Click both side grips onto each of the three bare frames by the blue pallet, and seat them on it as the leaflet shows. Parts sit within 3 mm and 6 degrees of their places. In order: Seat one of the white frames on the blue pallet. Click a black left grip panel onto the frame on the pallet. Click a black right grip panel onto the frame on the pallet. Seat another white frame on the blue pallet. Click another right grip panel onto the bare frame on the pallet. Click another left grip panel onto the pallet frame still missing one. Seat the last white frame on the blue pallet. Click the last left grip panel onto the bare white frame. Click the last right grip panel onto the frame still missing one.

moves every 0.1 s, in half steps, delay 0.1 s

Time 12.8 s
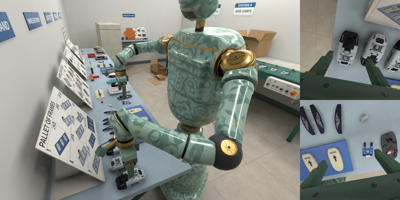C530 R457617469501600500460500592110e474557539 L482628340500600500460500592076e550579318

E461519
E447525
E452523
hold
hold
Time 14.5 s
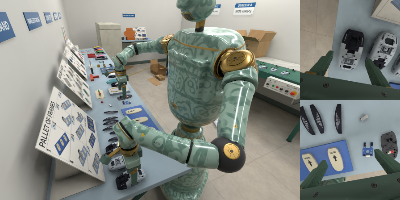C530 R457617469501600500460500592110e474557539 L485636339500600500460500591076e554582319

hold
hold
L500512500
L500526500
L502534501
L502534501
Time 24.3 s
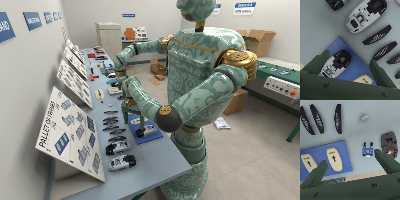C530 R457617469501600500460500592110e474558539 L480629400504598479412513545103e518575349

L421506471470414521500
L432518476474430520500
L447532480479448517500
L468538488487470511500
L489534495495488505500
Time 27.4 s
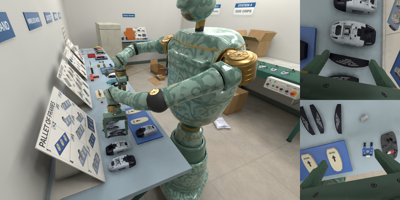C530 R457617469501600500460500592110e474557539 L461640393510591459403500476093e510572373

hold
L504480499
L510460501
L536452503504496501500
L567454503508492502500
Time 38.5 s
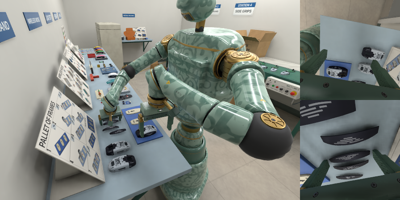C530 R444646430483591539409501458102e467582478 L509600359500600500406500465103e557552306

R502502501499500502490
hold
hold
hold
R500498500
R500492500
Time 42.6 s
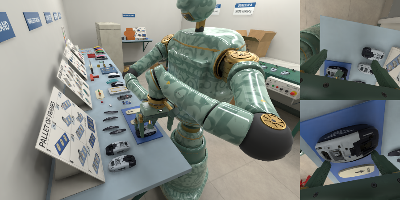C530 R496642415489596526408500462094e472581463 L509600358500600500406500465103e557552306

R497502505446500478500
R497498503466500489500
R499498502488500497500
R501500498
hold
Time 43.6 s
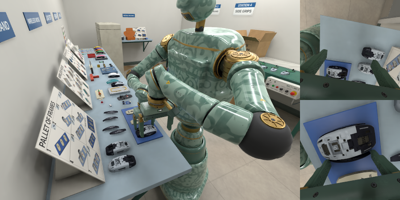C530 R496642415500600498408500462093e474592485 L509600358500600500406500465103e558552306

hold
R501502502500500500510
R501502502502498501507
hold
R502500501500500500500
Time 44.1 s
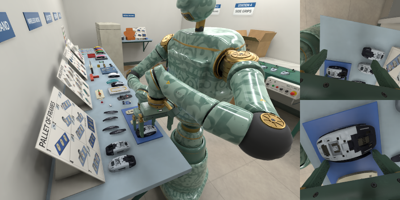C530 R496643415500600499408500461100e474592484 L509600358500600500406500465103e558552306

R502500501498502499500
R499498502494506498500
R499498504492508498500
R499500504494506498500
hold
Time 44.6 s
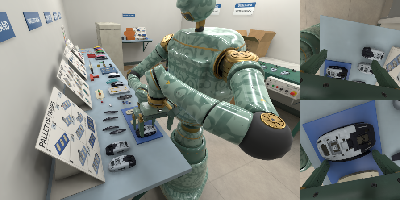C530 R496643415501600495406499465100e474593487 L509600359500600500406500465103e558552306

hold
hold
R500498500500500500491
hold
hold
hold
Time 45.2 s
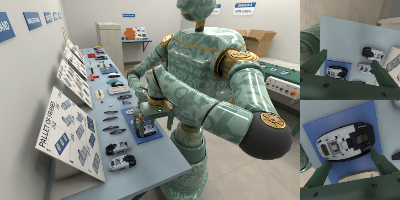C530 R496643415502600495406500466094e474593488 L509600358500600500406500465103e558552306

R502500501500498500500
R502498499500496500500
R503498497500494500500
R503498495
R503500495
R503500495
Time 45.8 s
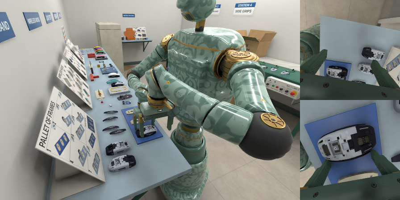C530 R496643415502600495407500463094e474593487 L509600359500600500406500465103e558552306

R503500495
hold
hold
hold
R502504499501502498490
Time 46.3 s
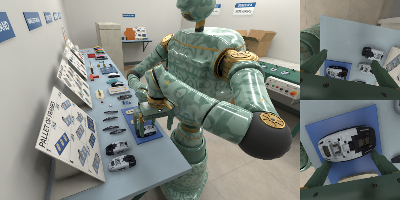C530 R497643414501600495407499463094e475593486 L509600359500600500406500465103e558552306

R501506498
R501512498
R501516498
R500520500
R500522500
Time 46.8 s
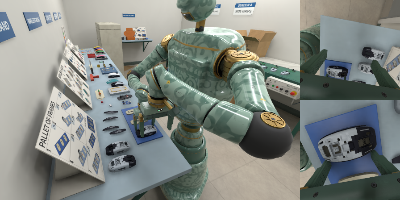C530 R497643414502600495407500463093e475593486 L509600359500600500406500465103e558552306

hold
hold
R500512500e510512501
R501506498e507508498
R500498500
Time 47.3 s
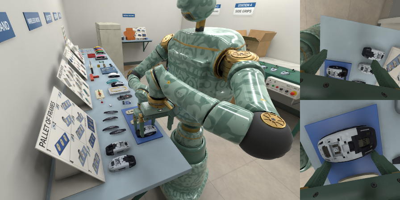C530 R497643414502600495407500462093e475594486 L509600359500600500406500465103e558552306

R500494500
R502492501
hold
hold
R500500500
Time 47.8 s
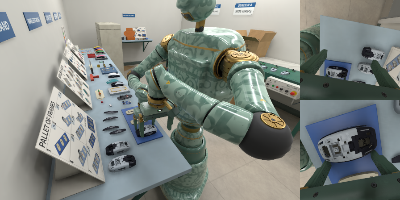C530 R497642414502600495407500463093e475593486 L509600358500600500406500465103e558552306

hold
R500504500
R500508500499500502510
R501508498
hold
hold
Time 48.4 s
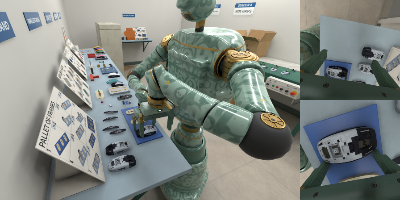C530 R497644414502600495407500463103e475594486 L509600358500600500406500465103e558552306

R499496502
R499478502
R499458498500502500500
R492450490501512498500
R485448479501526498491
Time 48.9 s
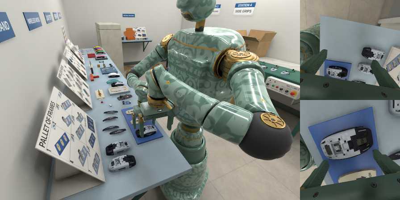C530 R496638413502600495406500465103e473591485 L509600359500600500406500465103e558552306

R468456463502546499500
R453470449503566497482e485470453
R444480438503582497500e493474449
R442488435502588499473e498474446
R442494435502592499500e503474443
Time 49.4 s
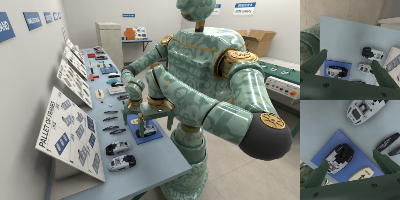C530 R485629400502600497403502522088e468582474 L509600358500600500406500465103e557552306

R444500438502592501500e509478442
R442504435502590501500
R442508435502584501500
R451518444499568502500
R460524456499550502500
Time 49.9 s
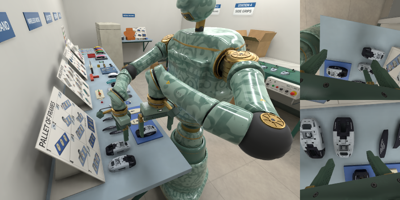C530 R469630383501600500451500587076e471575457 L509600358500600500406500465103e558552306

R476530475499528502500
R490530489499510502500
R499520498
R500506500498500501500
R499502502
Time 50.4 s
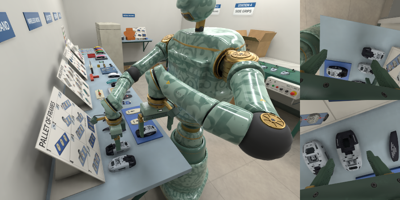C530 R465636378501600501467500595076e476575449 L509600358500600500406500465103e558552306

hold
hold
hold
R502512501
R504524499500498500500
R504532499
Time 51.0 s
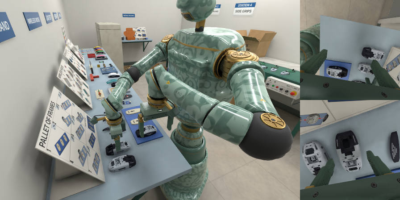C530 R465638378500600500467500595076e477576449 L509600358500600500406500465103e558552306

R500532500499498502500
R500526500
R502520501
R502510501
hold
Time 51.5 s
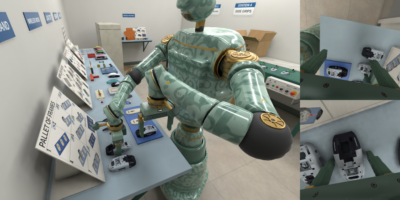C530 R465645378500600500466500594076e479579448 L509600358500600500406500465103e558552306

hold
R500500500500500500477
hold
R500498500
hold
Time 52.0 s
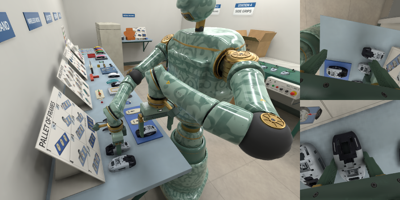C530 R465646378500600500466500594058e480579448 L509600358500600500406500465103e558552306

R499498502500500500495
R501492502
R502482501
R500468500
R500462500
R502474501
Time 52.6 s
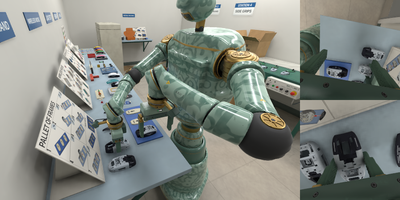C530 R465641378500600500466500594058e478578449 L509600358500600500406500465103e558552306

hold
hold
hold
R503480505
R507462512
R517458539
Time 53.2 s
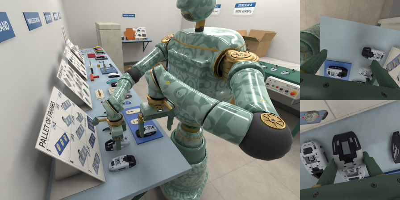C530 R465637378500600500466500594058e476576450 L509600358500600500406500465103e558552306

R531462570502498501500
R543474596502496501500
R550486610501496498500
R552496617502496499500
R553502615502494499500
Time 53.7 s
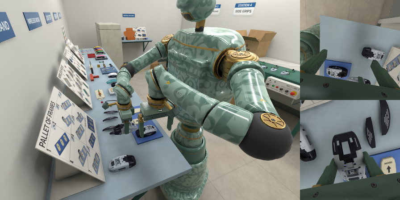C530 R474629398498600499464501593058e467577471 L509600358500600500406500465103e558552306

R552510611502494499500
R547518603502496499500
R540528585e513522576
R529538561502498499500
R516540535
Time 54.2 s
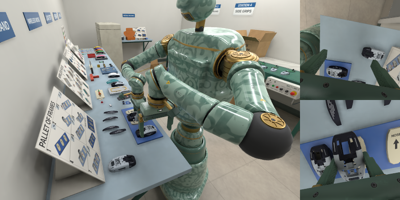C530 R486632426499600499460500592058e465580496 L509600359500600500406500465103e558552306

R507536514
R501520504
hold
R502500501
R502500501
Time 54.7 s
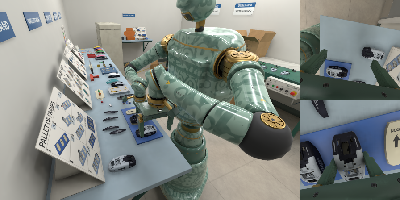C530 R489639431499600500460500591058e469584501 L509600358500600500406500465103e558552306

hold
R499508502
R497516503
R499518504499498502500
R499516502
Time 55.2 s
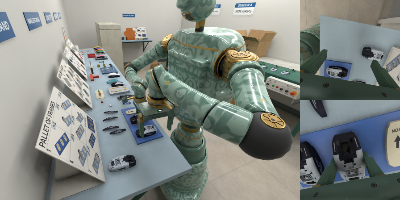C530 R488641431499600500460500591058e469585501 L509600358500600500406500465103e558552306

R500510500
R502502501500500500519
R502500501
hold
hold
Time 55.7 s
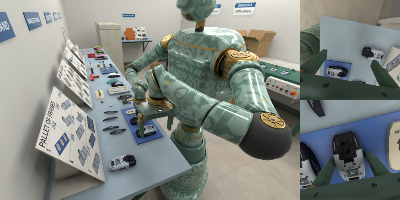C530 R488644431498600500459500591077e470586502 L509600358500600500406500465103e558552306

hold
hold
R500478500
R500456500502498501500
R495448495504488501500
R485450488508474502509
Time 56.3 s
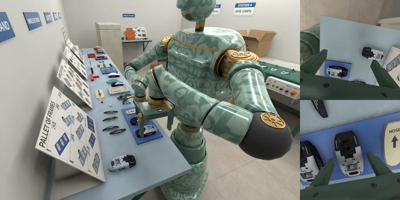C530 R488638431498600501457499590077e468584501 L509600359500600500406500465103e558552306

R471458478514456502500
R457468468520438501509e482472442
R448480462525424500500e491482432
R443488458528416497508e496484427
R441494458531412494500e503490424
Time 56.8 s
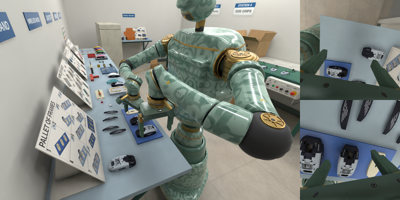C530 R477629423493599515416486553103e463575487 L509600359500600500406500465103e558552306

R443500458532414490500e511498424
R445508459532418488500e518500424
R447514459529426485500e521496429
R455526468524438486500
R469534477519454490500
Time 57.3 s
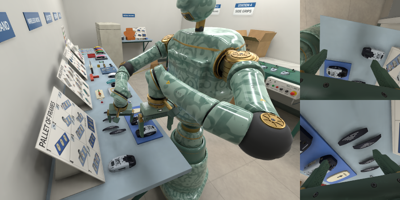C530 R462631412486593535403495477103e466574467 L509600358500600500406500465103e558552306

R484538490509474496500
R495532497502490501500
R499520502
hold
R500502500
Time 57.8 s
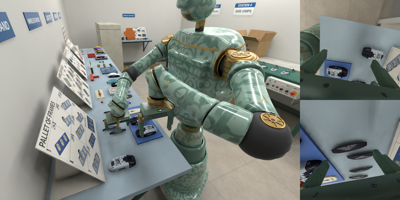C530 R459638410483591539408500460103e472579460 L509600359500600500406500465103e558552306

R500500500
R500502500
R499516502500500500500
R498532501500498500500
R498534499500498500500
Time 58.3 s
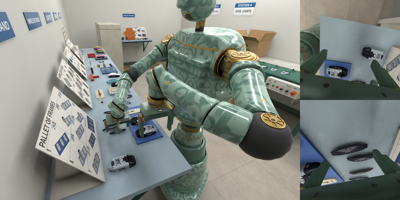C530 R458641410483591539408500460103e473580460 L509600358500600500406500465103e558552306

R500528500
R502516501
hold
hold
hold
R502502501500500500489
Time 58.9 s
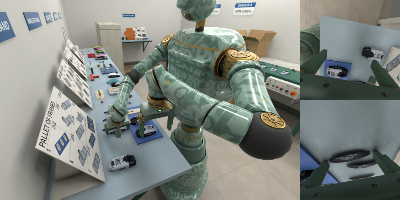C530 R458646409483591539409500459102e475583459 L509600358500600500406500465103e558552306

hold
hold
hold
R501498502
R501492502
R499478502
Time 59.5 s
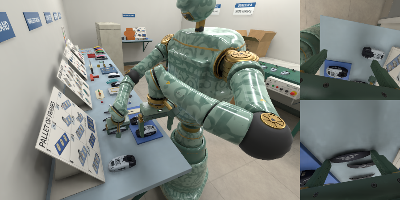C530 R458646409483591539409501459094e475583459 L509600358500600500406500465103e558552306

R500462500
R500464500
hold
R500496500
hold
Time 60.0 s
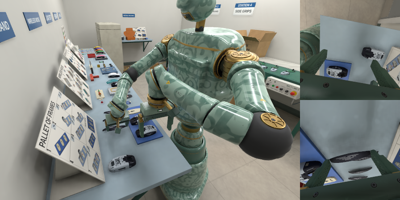C530 R458639410483591539409500459094e473580460 L509600358500600500406500465103e558552306

hold
R503480503
R506462508498500499500
R522454526496502499500e460458535
R541454550492502498500
R559468575489502495500
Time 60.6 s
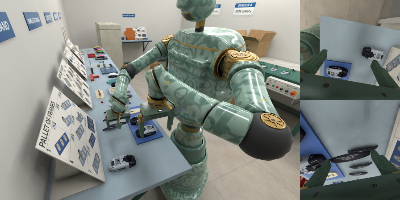C530 R460633412483591537408500460094e468575464 L509600358500600500406500465103e558552306

R572486589484502492500
R573500591484502490500e490516609
R569508586484502490500e507526601
R558520571487502493500e515530586
R544528553491502494500
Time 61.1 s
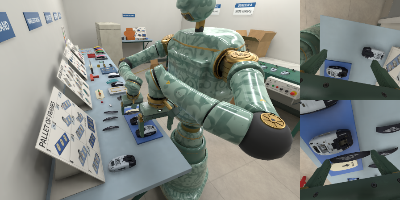C530 R478629434489597523408499461094e462574491 L509600359500600500406500465103e558552306

R527534532
R511532513
R503520505
R502506501
hold
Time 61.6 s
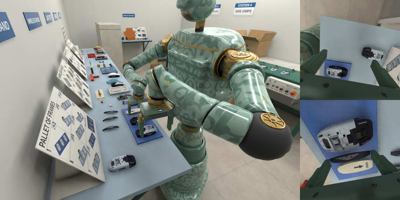C530 R484636442492598520408500461094e466581500 L509600358500600500406500465103e558552306

hold
R503506497503500503496
R503512495509500504509
R504514493517500506500
R504512493518500509500
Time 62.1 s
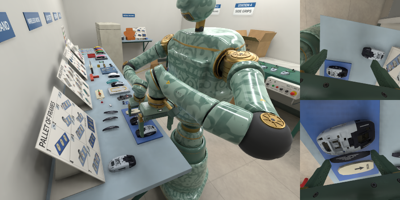C530 R485639441490596525408500462094e466581497 L509600359500600500406500465103e558552306

R504514493518500509500
R504514493513500505509
R503510497486500492500e518528534
R502504501458500481500e536550607
R500504506444500477500
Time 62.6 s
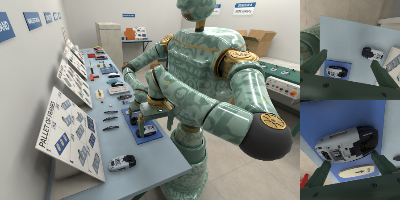C530 R486642439490596526408501462094e466582490 L509600358500600500406500465103e557552306

R498502506445500480500
R497498503466500489500
hold
hold
hold
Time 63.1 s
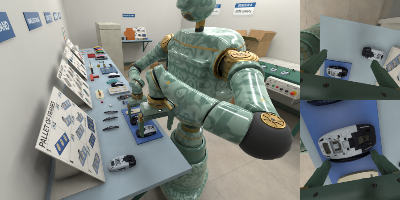C530 R485642440502600495407500462094e476589515 L509600359500600500406500465103e558552306

R499500502
hold
R500500500498500499507
R501500498
R501500498498500501500
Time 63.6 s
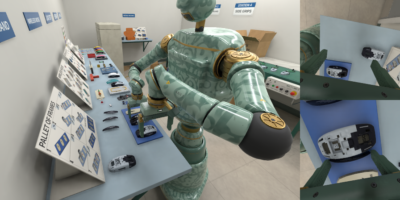C530 R485642440502600495407500462094e476589515 L509600358500600500406500465103e558552306

R501502498
hold
hold
R500502500500500500510
R500502500500500500507
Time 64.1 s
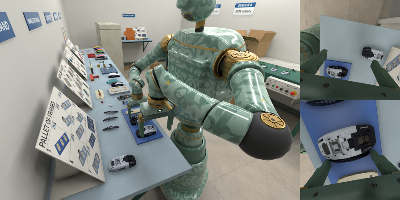C530 R485642440502600494408500462094e476589515 L509600359500600500406500465103e558552306

hold
hold
R501500502500502500500
R501500504502506501500
R499500504502506501500
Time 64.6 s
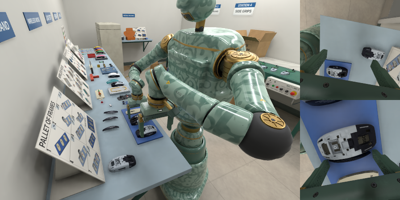C530 R485643440502600494407500463101e477589515 L509600359500600500406500465103e558552306

hold
hold
R502498501500500500491
hold
hold
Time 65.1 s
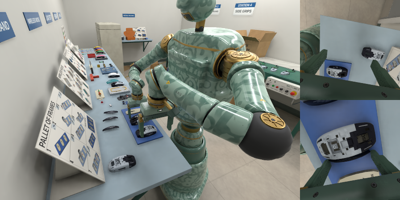C530 R485643440502600495406500465093e476589515 L509600359500600500406500465103e558552306

R500498500500498500500
R501498498
R503498495500498500500
R503500495
R503500495
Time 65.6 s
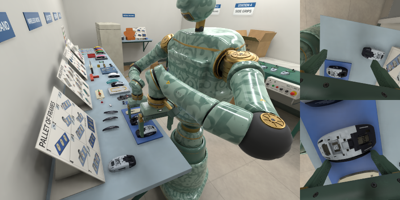C530 R485643440502600495407500463094e476589515 L509600359500600500406500465103e558552306

R503500495
hold
hold
hold
R502500499
hold
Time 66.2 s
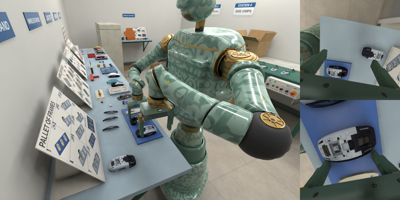C530 R485643439501600495407500463094e476589514 L509600359500600500406500465103e558552306

hold
hold
R500502500
R502502499
hold
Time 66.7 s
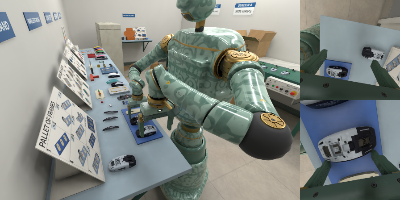C530 R486643439502600495407500463094e476589514 L509600359500600500406500465103e558552306

hold
R502504499501500498490
R501508498
R500512500
R500518500
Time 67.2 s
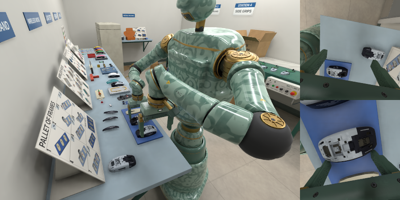C530 R486643439502600495407500463093e476589514 L509600359500600500406500465103e558552306

R500520500
R502522501
R502522501
R502520501502502501500
R502514501
